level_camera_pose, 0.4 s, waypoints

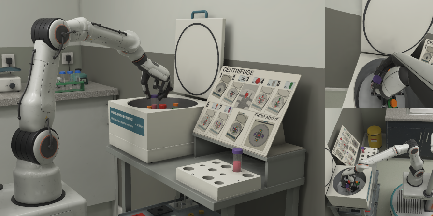R -36 303 1876, -9 94 34, 97 0 23, 27, tips 22 42 176, 34 90 178, 9 90 178, -14 61 80, -31 59 72. Base. Camera 531, 0 19 98, 100 0 0
R491576719491594534597500523027t500500500i500500500m500500500r500500500l500500500 B500500500

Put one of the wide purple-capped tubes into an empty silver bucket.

R491585719492594534598500522012t501512497i499494498m500495498l501500500
